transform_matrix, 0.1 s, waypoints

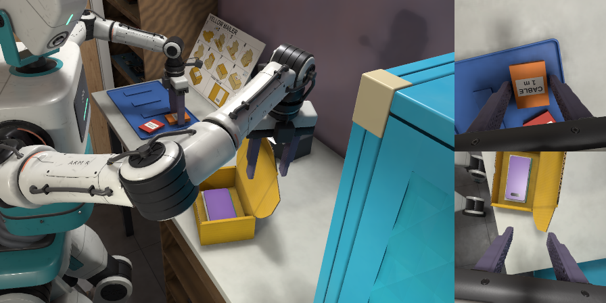R 515 -183 257, -3 21 -98, 100 0 -3, 60. L 384 485 25, 0 0 -100, 24 -97 0, 69. Base. Camera 285 -853 780, 17 81 -56, 98 -19 2
right matrix: 0.003 1.000 -0.028 0.515 0.979 0.003 0.206 -0.183 0.206 -0.028 -0.978 0.257; gripper: 0.060
left matrix: 0.970 0.245 0.000 0.384 0.245 -0.970 -0.003 0.485 -0.001 0.003 -1.000 0.025; gripper: 0.069
base: 0.000 0.000 0.000

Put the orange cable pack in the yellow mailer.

right matrix: 0.005 1.000 -0.017 0.515 0.980 -0.002 0.197 -0.183 0.197 -0.018 -0.980 0.257
left matrix: 0.970 0.245 0.005 0.384 0.245 -0.970 0.002 0.485 0.005 -0.001 -1.000 0.023
base: 0.000 0.000 0.001
